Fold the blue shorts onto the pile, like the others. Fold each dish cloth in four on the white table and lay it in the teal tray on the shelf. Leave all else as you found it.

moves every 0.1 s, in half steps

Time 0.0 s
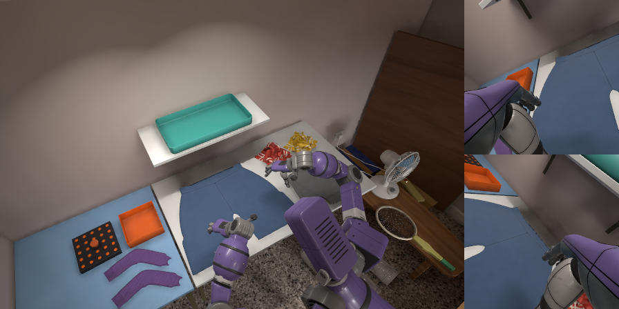C547 R545772461500600500420500560096t515488623i521606624m504606625r487607622e627765457 L482782396500600500580500440096t515512623i521394624m504394625r487393622e480759313

hold
hold
R496502496498500502500
R491502493496498504500
R485504489492498507500
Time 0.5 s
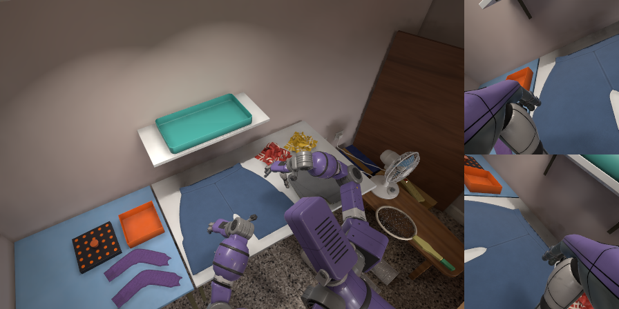C547 R544773460498600498420500560096t515488623i521606624m504606625r487607622e627765457 L482782396500600500580500440096t515512623i521394624m504394625r487393622e480759313

R481506483489496511500e506500500
R474508478485496515500e508498497
R472508472483496517500e512504499
R467508464477496520500e512506499
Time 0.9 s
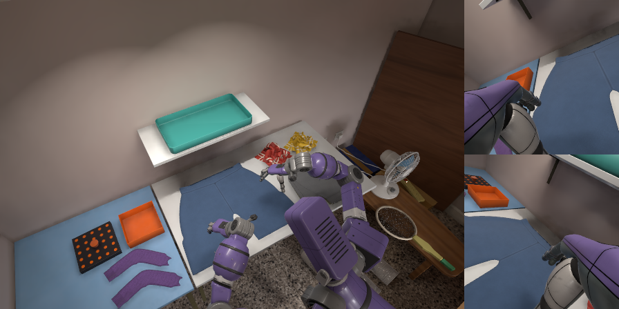C547 R538774455488598487418498557096t515488623i521606624m504606625r487607622e628765457 L482782396500600500580500440096t515512623i521394624m504394625r487393622e480759313

R465508460474496522500e514508499
R461502455468496526500e510502497
R462500451462496527500e512504497
R462496447456498529500e516504497
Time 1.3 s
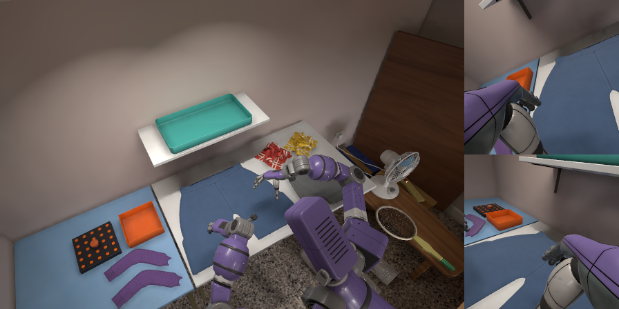C547 R529774444472589463417497556096t515488623i521606624m504606625r487607622e630767456 L482782396500600500580500440096t515512623i521394624m504394625r487393622e480759313

R462492447452500530500e516506497
R464482446446502532500e516510497
R468472450438504533500e520512497
R473466460432508533500e520508495
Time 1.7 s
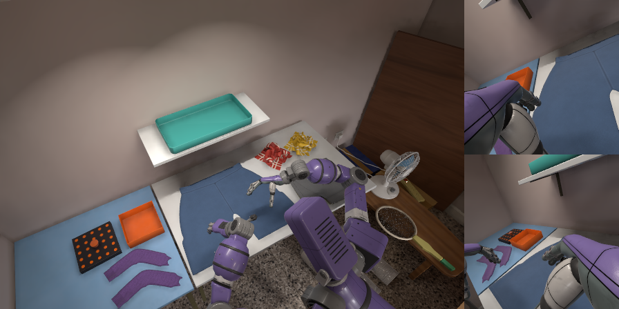C547 R522770433456564437418500557096t515488623i521606624m504606625r487607622e634768456 L482782396500600500580500440096t515512623i521394624m504394625r487393622e480759313

R476458472428510531500e524508496
R481452483424514532500e524510494
R486448499416516532500e520512495
R489440515400518529500e518508495
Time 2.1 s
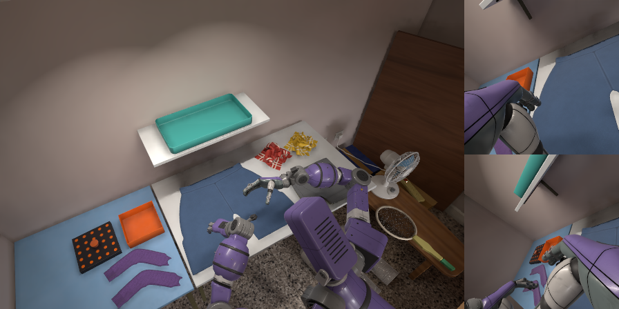C547 R517756429439502421423519560096t515488623i521606624m504606625r487607622e638770455 L482782396500600500580500440096t515512623i521394624m504394625r487393622e480759313

R490442531379516521500
R485450535364510510500
R479466536360500500500
R474482532363492492500
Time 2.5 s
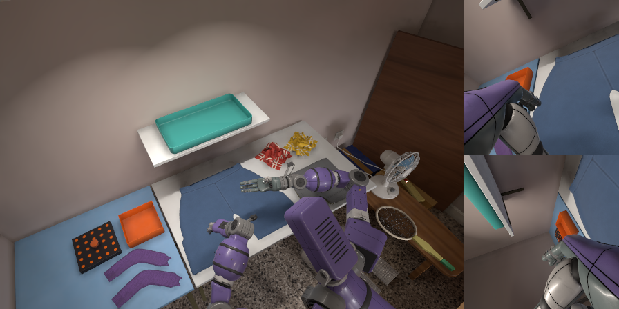C547 R513744437436436457424560524096t515488623i521606624m504606625r487607622e637773455 L482782396500600500580500440096t515512623i521394624m504394625r487393622e480759313

R470500534363488488500
R468516532363486486500
R468534530364486484500e472528506
R468550526366488482500e472530504
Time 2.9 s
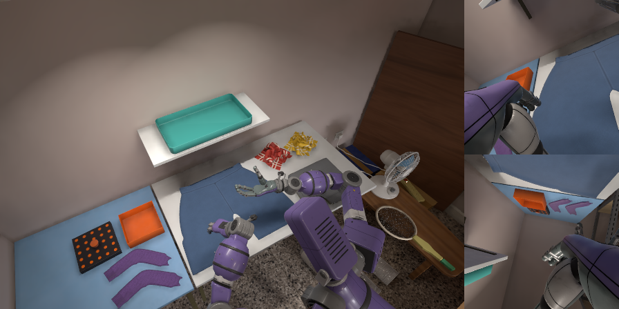C547 R507748446429433522432556452096t515488623i521606624m504606625r487607622e630777456 L482782396500600500580500440096t515512623i521394624m504394625r487393622e480759313

R469564518366490478500e470528502
R475572512364492476500e478524502
R485576509364500474500e484518501
R497572514368510473500
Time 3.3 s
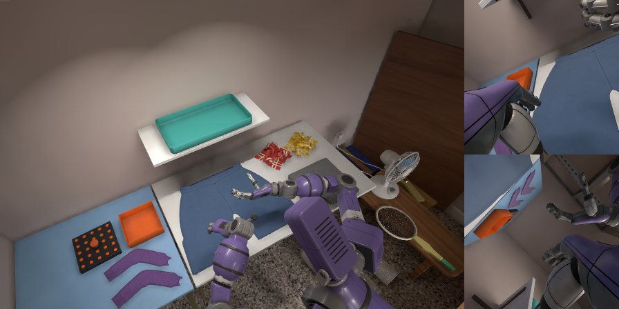C547 R502764451421482559440507421096t515488623i521606624m504606625r487607622e626782457 L482782396500600500580500440096t515512623i521394624m504394625r487393622e480759313

R513562517380520475500
R525552518392528476500e502492500
R533542518406532479500e510480501
R539534517416536480500e512482501
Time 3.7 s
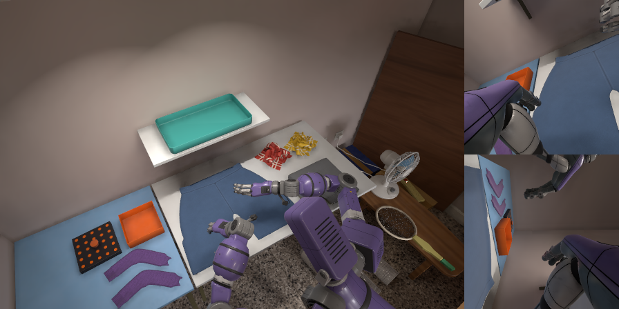C547 R508779455438551559422460452096t515488623i521606624m504606625r487607622e626781457 L482782396500600500580500440096t515512623i521394624m504394625r487393622e480759313

R541532513425538483500e508486499
R543526507431538485500e508486499
R542524503439536486500e510488499
R542522501445536488500e508490499
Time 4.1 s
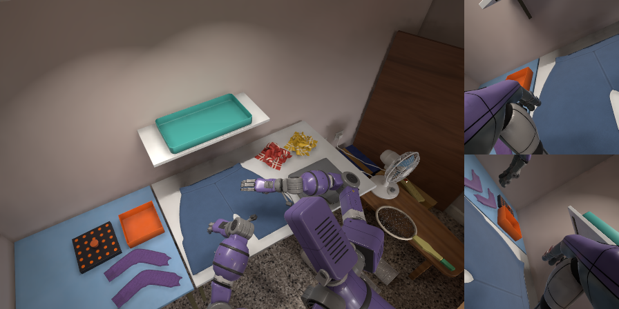C547 R517785456457579543411456491096t515488623i521606624m504606625r487607622e628779457 L482782396500600500580500440096t515512623i521394624m504394625r487393622e480759313

R538518499451534490500e508490499
R536514497457532491500e508490499
R532510496463528493500
R528510496471526492500
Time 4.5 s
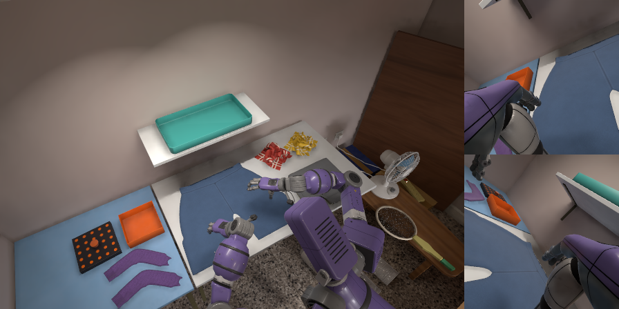C547 R526789454471593521410466529096t515488623i521606624m504606625r487607622e630777456 L482782396500600500580500440096t515512623i521394624m504394625r487393622e480759313

R524508496475522494500
R520506497482518495500
R514506499486512495500
R508502499492508497500
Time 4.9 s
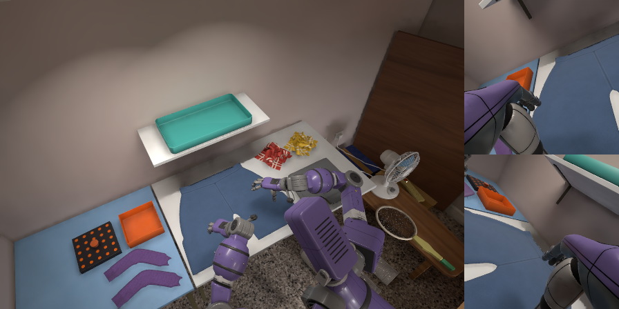C547 R529790453476596513413473542096t515488623i521606624m504606625r487607622e631776456 L482782396500600500580500440096t515512623i521394624m504394625r487393622e480759313

R504502500
hold
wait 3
B500499500
B500498501
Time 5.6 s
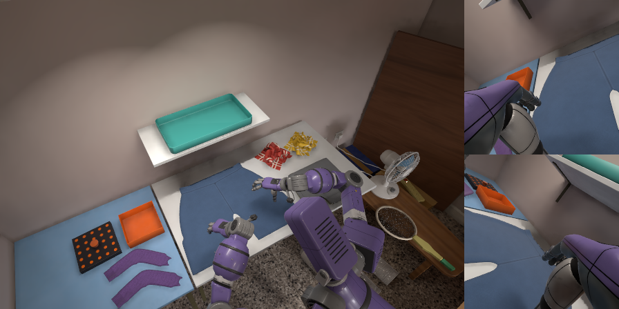C547 R530791453477597512414474544096t515488623i521606624m504606625r487607622e631776456 L482782396500600500580500440096t515512623i521394624m504394625r487393622e480759313

B501497501
B501495502
B501494502
B501493502
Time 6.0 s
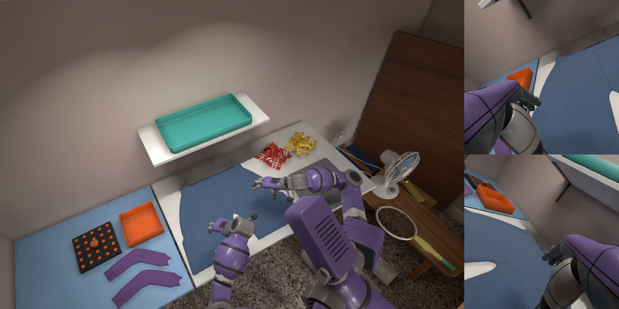C547 R530791455477597512414474543096t515488623i521606624m504606625r487607622e631776458 L483782397500600500580500440096t515512623i521394624m504394625r487393622e481759314

B501493502
B501492503
B502491504
B502490504
